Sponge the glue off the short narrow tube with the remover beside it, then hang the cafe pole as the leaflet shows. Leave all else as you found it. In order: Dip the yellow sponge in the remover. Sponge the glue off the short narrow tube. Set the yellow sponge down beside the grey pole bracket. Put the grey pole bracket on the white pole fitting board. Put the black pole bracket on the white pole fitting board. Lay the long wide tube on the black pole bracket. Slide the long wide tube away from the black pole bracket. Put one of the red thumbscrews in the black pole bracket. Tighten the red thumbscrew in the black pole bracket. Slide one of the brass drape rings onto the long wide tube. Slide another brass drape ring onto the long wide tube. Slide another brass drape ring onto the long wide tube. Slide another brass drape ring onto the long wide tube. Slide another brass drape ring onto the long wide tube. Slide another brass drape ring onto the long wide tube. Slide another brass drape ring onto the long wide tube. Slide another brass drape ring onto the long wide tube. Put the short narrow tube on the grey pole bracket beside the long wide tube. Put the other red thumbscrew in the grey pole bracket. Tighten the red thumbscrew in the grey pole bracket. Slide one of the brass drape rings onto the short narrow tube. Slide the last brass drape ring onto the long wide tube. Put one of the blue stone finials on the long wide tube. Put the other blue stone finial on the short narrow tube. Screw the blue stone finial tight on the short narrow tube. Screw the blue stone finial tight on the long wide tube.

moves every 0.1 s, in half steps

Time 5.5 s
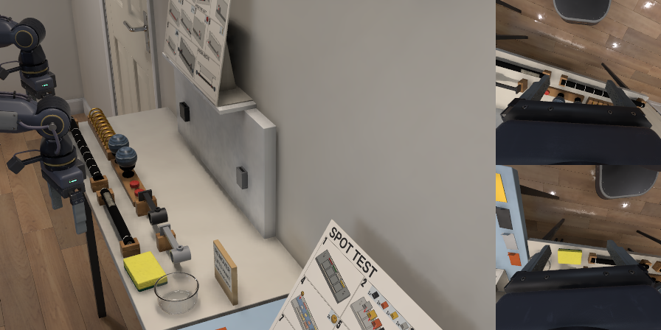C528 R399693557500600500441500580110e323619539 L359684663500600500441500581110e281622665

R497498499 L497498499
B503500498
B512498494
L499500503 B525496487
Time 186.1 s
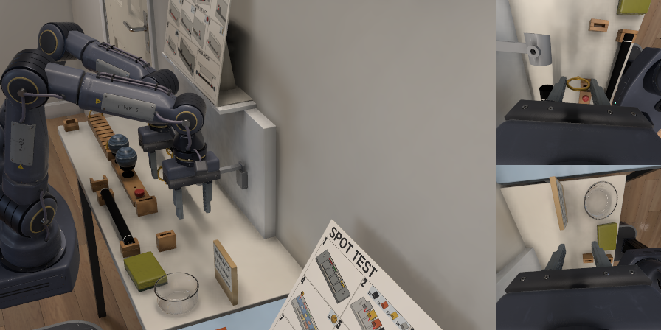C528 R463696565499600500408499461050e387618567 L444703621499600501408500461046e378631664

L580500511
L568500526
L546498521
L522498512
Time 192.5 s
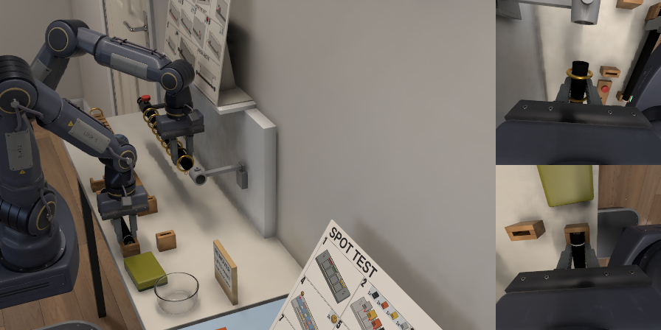C528 R419733595500600500408500461022e380618558 L451705641500600500408500461027e380632673

hold
hold
R498484501 L497496502
R500466500
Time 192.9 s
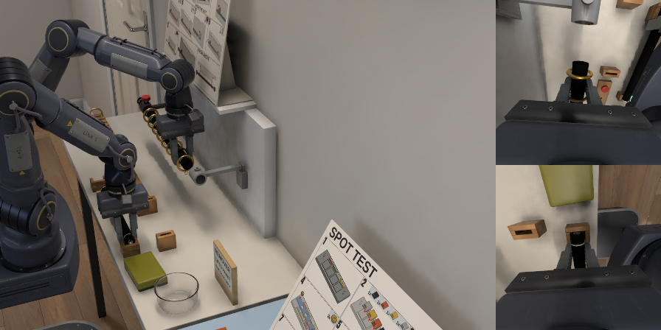C528 R419731595500600500408500461022e379618557 L451705641500600499408500461027e380632673

R501440497 L498494501
R505422490
R522420467
R540434442e477526448 L498496501500500500500
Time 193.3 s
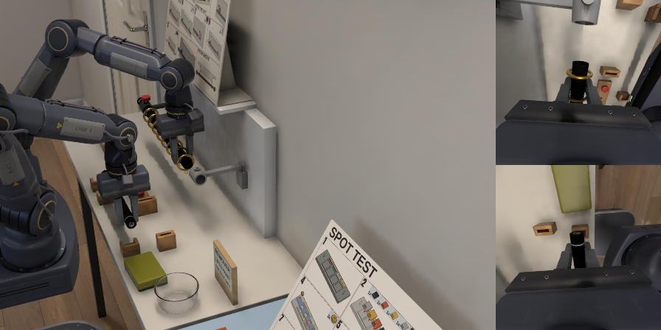C528 R423716590501600500408501461022e372624542 L451704642500600499408500461027e380631673

R557452417e484518467
R567464404 L498494501
R571470395 L497494502500500500500
R573470393
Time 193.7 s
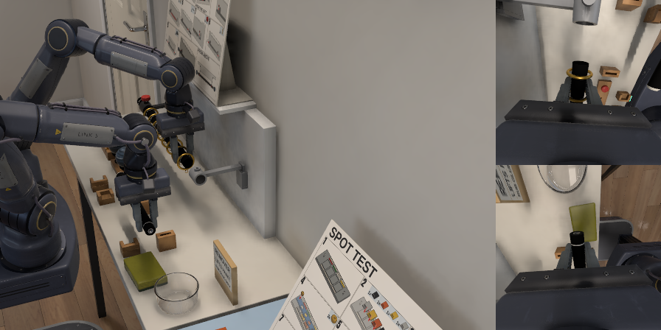C528 R438709570500600501408500461022e370626539 L451704642501600498408500461027e380631674

R575472401
R580472405 L498498501
R582476423499502498500
R584480443e598474642
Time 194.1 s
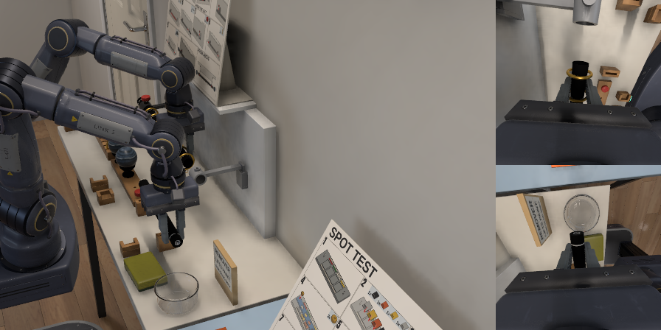C528 R455703552500600501408500462022e379619557 L451704642501600499408500461027e380631674

R591486465
R599496481
R603500499
R603502511499500498500
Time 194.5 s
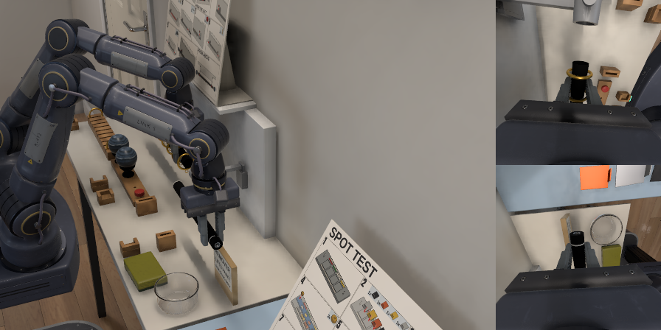C528 R476703548500600500408500462022e403622576 L451704642501600499408500461027e380631673

R589502518
R562502520
R532500520e532522518
R509498522
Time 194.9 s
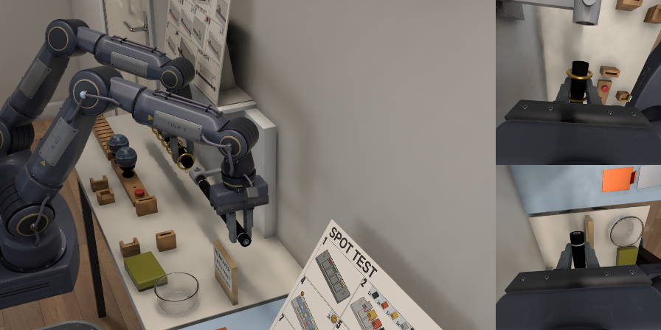C528 R488703552500600500408500462022e416630580 L451704642500600499408500461027e380631673

R497498518
hold
hold
hold
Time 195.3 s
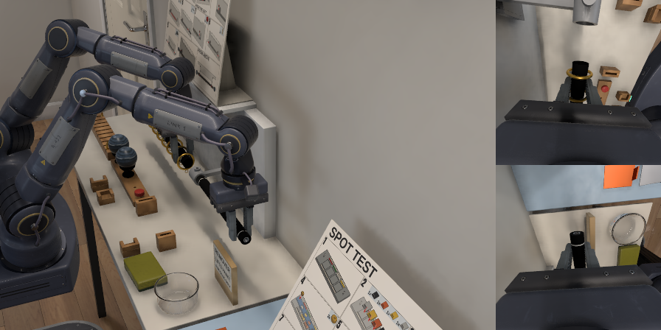C528 R488704554500600500408500462022e415629581 L451704642500600499408500461027e380631673

R495498510
R492498517501500502500
R489498524
R485498526
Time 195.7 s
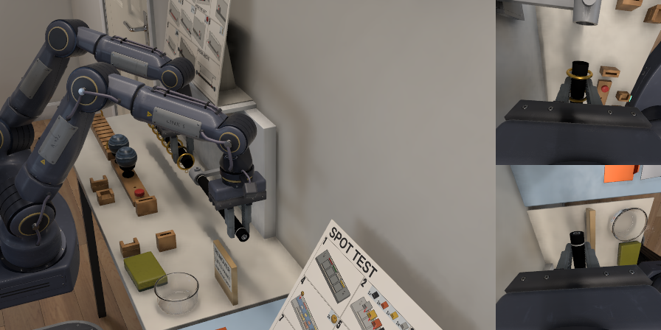C528 R487704557500600500408500461022e414629582 L451704642500600499408500461027e380631673

R484496531
R482498539
R479498549
R476498555
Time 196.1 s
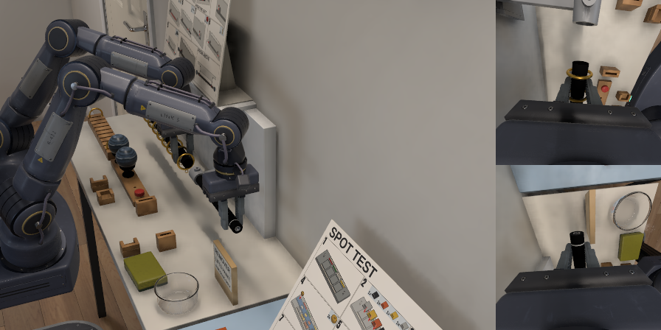C528 R483704566500600500408500461022e410626584 L451704642500600499408500461027e380631673

R477496554
R477498550e478488518
R480498540e485492517
R484498536e487494513
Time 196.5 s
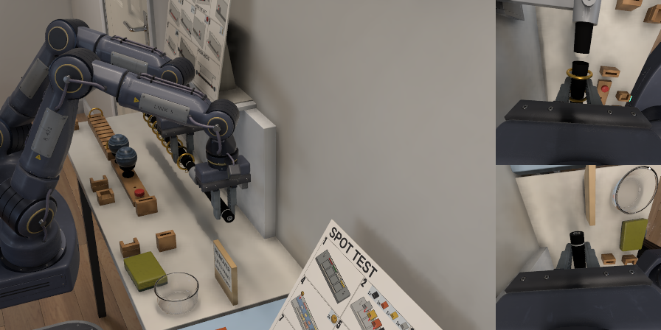C528 R479704576500600500408500461022e405623587 L451704642500600499408500461027e380631673

R487498532e489496509
R486496530e488496507
R486496530e486496508
R486498530e489496509 L498496501500500500519
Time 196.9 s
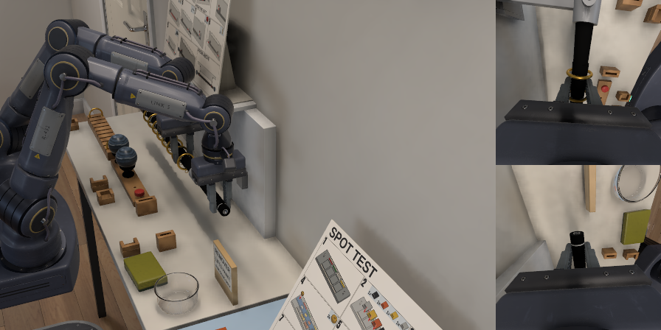C528 R476704582500600500408500461022e402622589 L451704642500600499408500461027e380631673

R491498520
R495498508
R498498501502500499500
L497500502
